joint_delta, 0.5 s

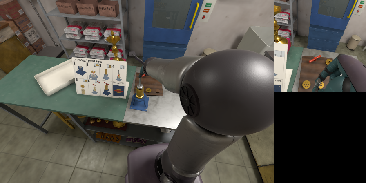R joints -42 7 -37 119 -13 12 59, 529 69 309, 22 35 -91, 85 -52 0, 0, tips 15 36 124, 17 57 126, 6 45 63, -10 42 56, -22 42 51. Torso joints 791. Base. Head -6 52. Camera 17 146 810, 61 -7 -79, -10 -99 0

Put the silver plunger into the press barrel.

R510511507507510483494499t502511497i501489496m500500500r500501500l500500500 B500500500
